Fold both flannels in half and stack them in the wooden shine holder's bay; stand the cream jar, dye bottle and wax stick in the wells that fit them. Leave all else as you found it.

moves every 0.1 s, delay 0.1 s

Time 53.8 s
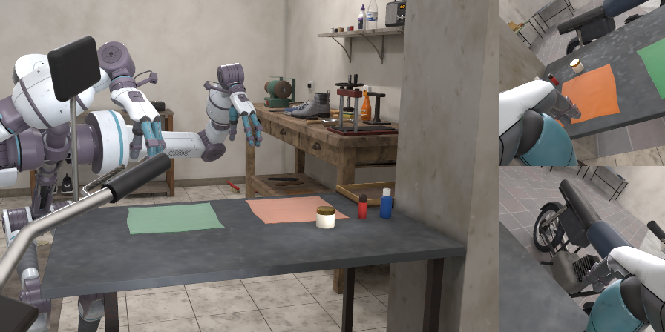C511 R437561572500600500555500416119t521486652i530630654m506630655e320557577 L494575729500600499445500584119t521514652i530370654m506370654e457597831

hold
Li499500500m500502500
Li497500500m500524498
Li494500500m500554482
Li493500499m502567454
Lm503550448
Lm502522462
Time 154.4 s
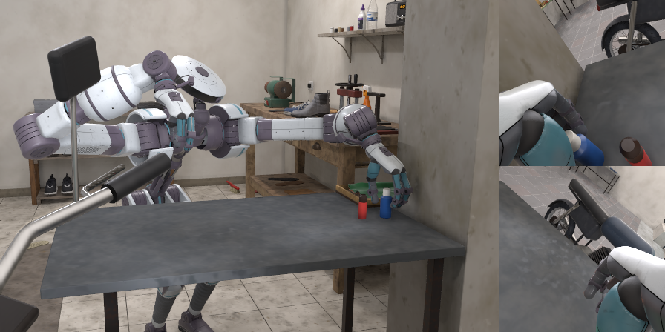C511 R451566635500600499546499411036t523519641i523597642m509554593e336563665 L602606642500600500430500571049t522477653i530408654m506407655e586571776

Lt500499500i500501500m500503499
Lt500495500i500505500m500506500
hold
Li500505500m500505500
Lt500497500i500505500m500505500
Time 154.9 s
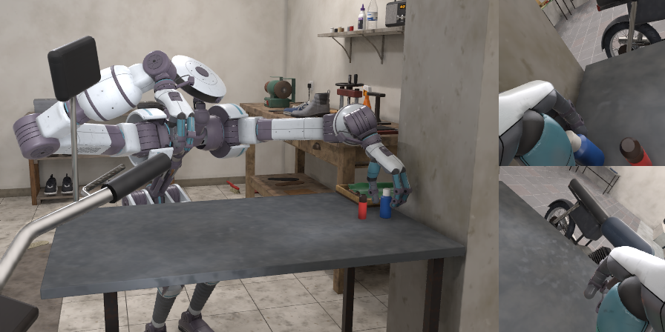C511 R451566635500600499546499411036t523519641i523597642m509554593e336563665 L602606642500600500430500571041t522473653i530411654m506412655e586571776

Lt500497500i500505500m500505500
Lt500497500i500505500m500505500
Lt500496500i500505500m500505500
Lt500496500i500505500m500505500
Lt500496500i500502500m500505500
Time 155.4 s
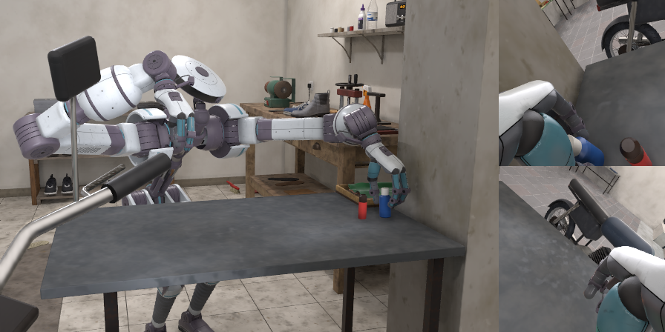C511 R451566635500600499546499411036t523519641i523597642m509554593e336563665 L602606642500600500430501571029t522469653i530418655m506420655e586571776

Lt500501500i500499500m500505500
Lt500498499i500503499m500501499
Lt500493499i500506499m500502499
Lt500490499i500507499
L500499500t500490498m500502499
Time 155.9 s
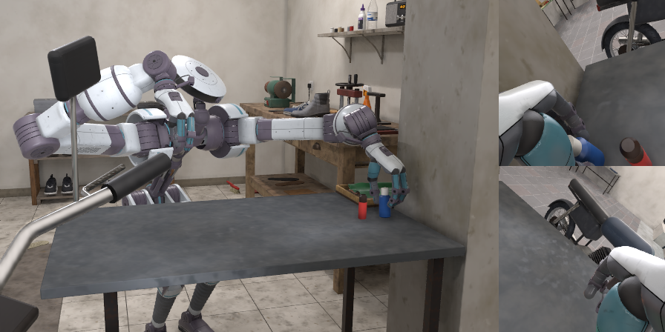C511 R451566635500600499546499411036t523519641i523597642m509554593e336563665 L602606642500600500430500571027t522468653i530419655m506422655e586571776

L500494500t501490498i500507498m500503499
L500487500
L500471500
L500458500t501490498e494476494
L499449500t501489498i499508498
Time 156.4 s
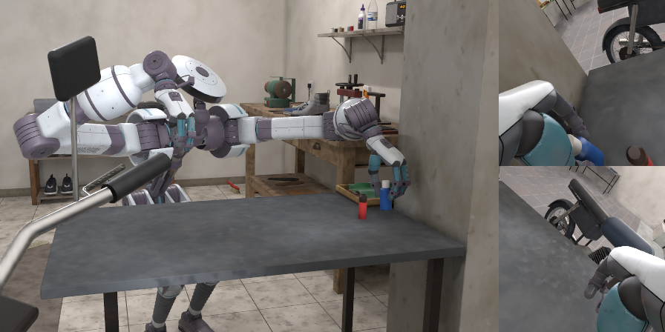C511 R451566635500600499546499411036t523519641i523597642m509554593e336563665 L602598642500600500430500571026t522467653i530419655m506422655e586568775

L499451500t501488497i499509497m500504498
L499470500t501487497
Li500510497
hold
L501500500
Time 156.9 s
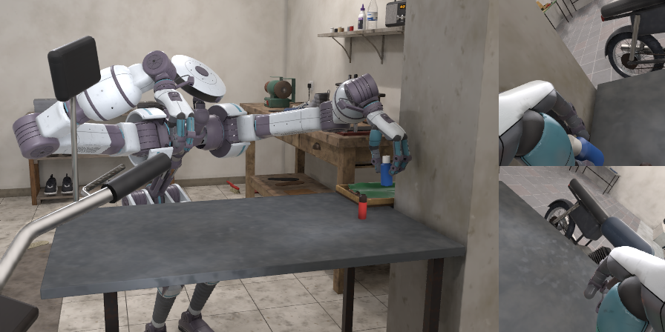C511 R451566635500600499546499411036t523519641i523597642m509554593e336563665 L602582642500600500430500571026t522467653i530420654m506422654e583559773

hold
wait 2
L500500500
hold
hold
L478499509
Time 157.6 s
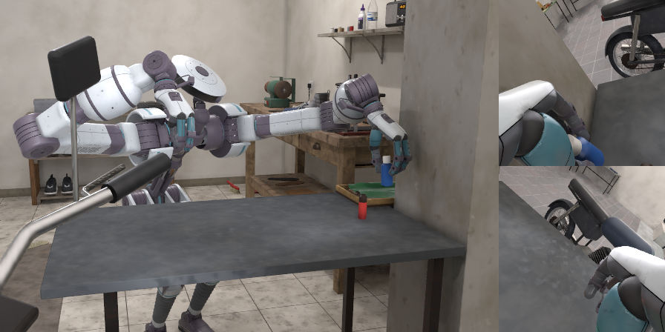C511 R451566635500600499546499411036t523519641i523597642m509554593e336563665 L602582642500600500430500571026t522467653i530420654m506422654e583559773

L458499520e509496517
L458499535500499500500e515497531
L470498547e518499539
L480501554501498501500e518502541
L486499556501498501500e516500543
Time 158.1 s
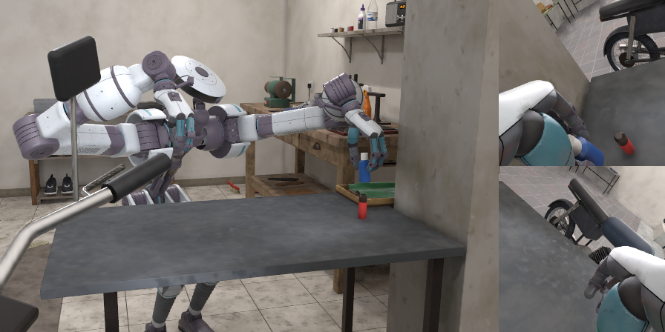C511 R451566635500600499546499411036t523519641i523597642m509554593e336563665 L586582658501600498429502570026t521467653i530420654m506422654e591559790

L491500557501498501500e515502545
L498499557501498501500e514504548
L512500554502497501500e512506548
L527500548502497501500e509504546
L539500540502497501500e507506542
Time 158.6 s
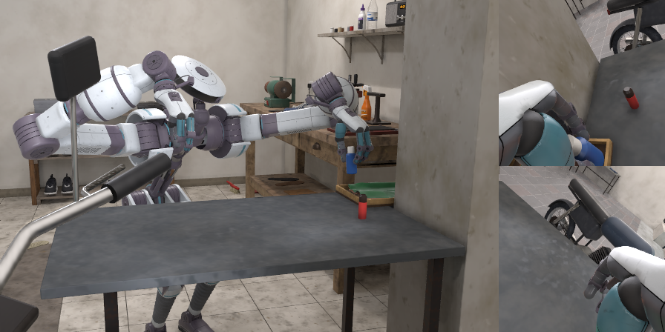C511 R451566635500600499546499411036t523519641i523597642m509554593e336563665 L584582684501600498426502567026t521467653i530420654m506422654e597561810

L547500532501497501500e505508535
L552500524e503506528
L553500521501498501500e502505523
L553500521501497500500e501503520
L554499520e501505518
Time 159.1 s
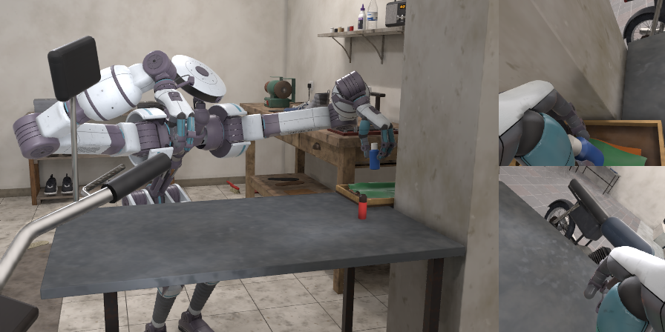C511 R451566635500600499546499411036t523519641i523597642m509554593e336563665 L609582701499600500423500564026t521467653i530420654m506422654e599564828

L554499520500498499500e500503518
L554501521500497500500
L553499520
L553501521500498499500
L553500519500497499500e500502507
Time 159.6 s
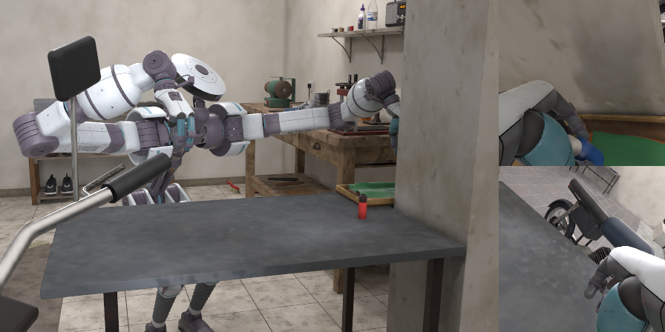C511 R451566635500600499546499411036t523519641i523597642m509554593e335562665 L637582712499600500420499560026t521467653i530420654m506422654e599566835

L553500519500497499500e499499506
L553499520e500499501
L553498521499498499500e500499499
L553501521499497499500e501500494
L553501519e501498490
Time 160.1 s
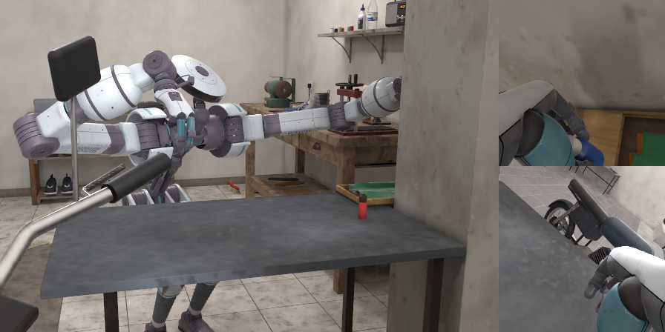C511 R451566635500600499546499411036t523519641i523597642m509554593e336563665 L666582723499600500418499557026t521467653i530420654m506422654e599566836

L553504518500498499500e500498487
L551507519e500501485
L544514517e501503486
L535521513e500506491
L520525507e501510498
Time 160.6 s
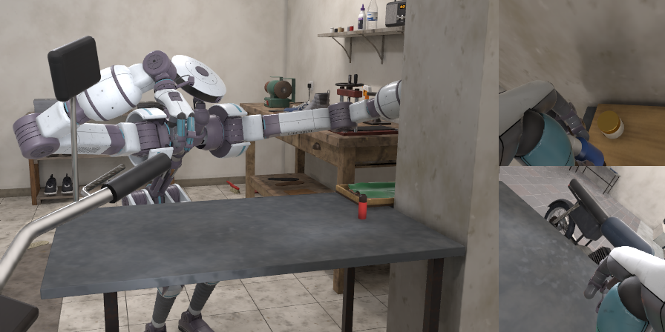C511 R451566635500600499546499411036t523519641i523597642m509554593e336563665 L693585733498600500416499555026t521467653i530420654m506422654e599566829

L506524501e501510506
L500516499
L499504499
hold
hold
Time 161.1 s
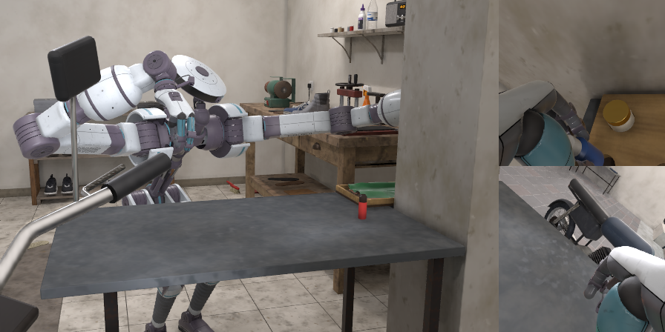C511 R451566635500600499546499411036t523519641i523597642m509554593e336563665 L698595735500600500416500555026t521467653i530420654m506422654e600569829

Lt502486496
hold
L501501500
hold
L500501499
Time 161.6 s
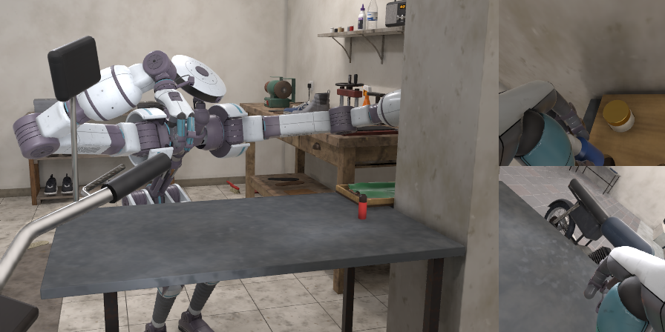C511 R451566635500600499546499411036t523519641i523597642m509554593e336563665 L698595735500600500416500555025t522467653i530419654m506422654e600569829

hold
hold
hold
L496503500
L493507500
L494508500
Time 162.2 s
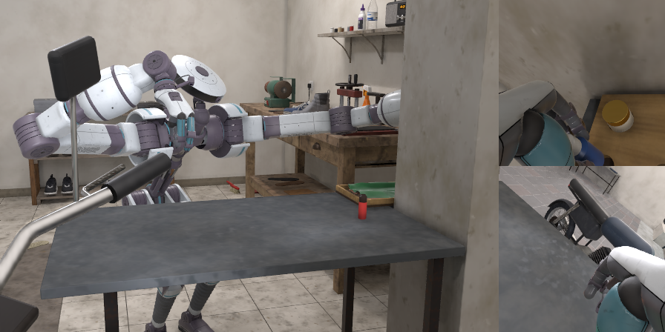C511 R451566635500600499546499411036t523519641i523597642m509554593e336563665 L698595735500600500416500555025t522467653i530419654m506422654e600570830

L497507500
L499506499
L500506499
L500506500
L500507500
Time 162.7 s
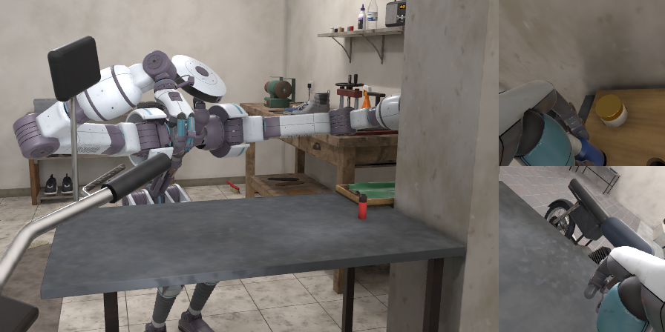C511 R451566635500600499546499411036t523519641i523597642m509554593e336563665 L696599735500600500416500555025t522467653i530419654m506422654e600572832

L500508500
L500508500
L500508500
L500507500
L500505500
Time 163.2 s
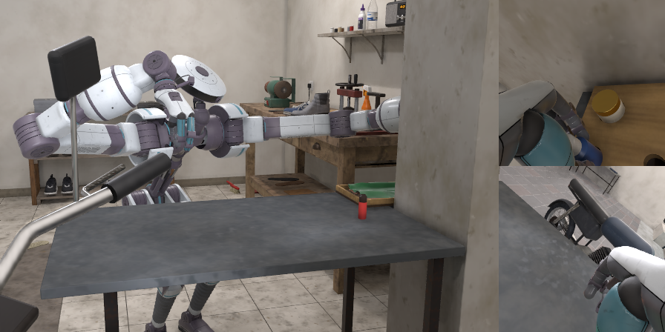C511 R451566635500600499546499411036t523519641i523597642m509554593e336563665 L696603735500600500416500555025t522467653i530419654m506422654e600574833

hold
hold
Lt501493499i500505499m500502500
L500500501t500499500i500501500m500501500
Lt500501500i500499500m500499500
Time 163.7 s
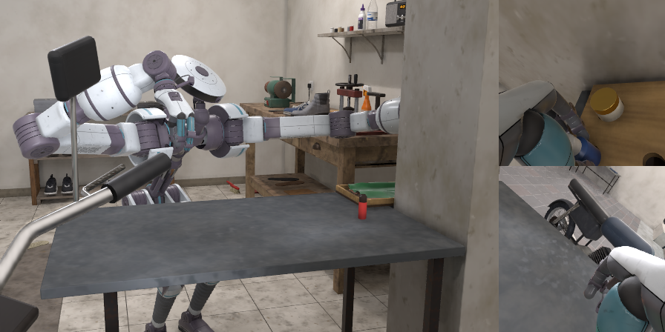C511 R451566635500600499546499411036t523519641i523597642m509554593e336563665 L696604735500600500416500555026t522467653i530419655m506422655e600574833

L500499500
Lt500501500i500499500m500499500
Li500499500m500498500
Lt500505500i500495500m500494500
Lt500509500i500491500m500488500
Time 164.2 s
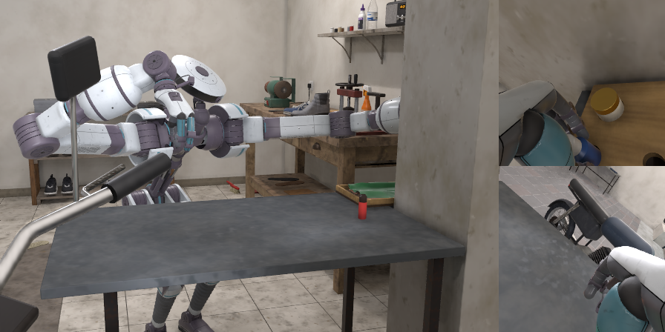C511 R451566635500600499546499411036t523519641i523597642m509554593e336563665 L696604735500600500416500555030t522469653i530417655m506420655e600574833

Lt500509500i500491500m500488500
Lt500505500
Lt500501500
L500499500
L500494500t500502500i500498500m500498500
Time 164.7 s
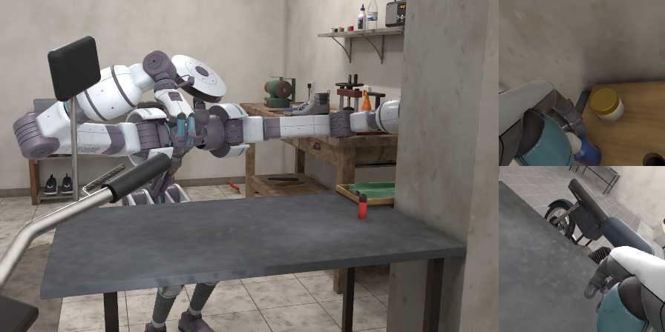C511 R451566635500600499546499411036t523519641i523597642m509554593e336563665 L696604735500600500416500555050t521477653i530407655m506407655e600574833

L500490500
L500488500
L500485500
L500478500
L500471500e498486494
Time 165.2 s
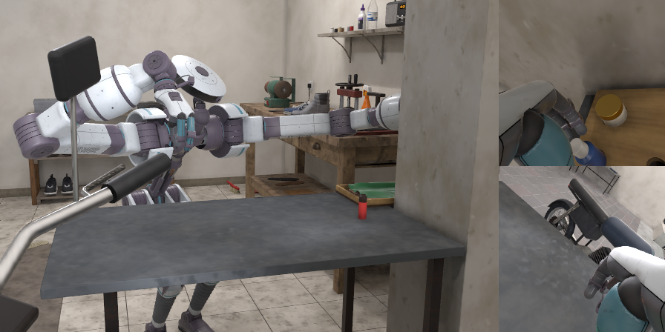C511 R451566635500600499546499411036t523519641i523597642m509554593e336563665 L696598735500600500416500555054t521479653i530405655m505405655e600573832

L499468500e498483493
L493470497e498485496
L475483490500502500500
L458494483500504500500
L450499481500505500500
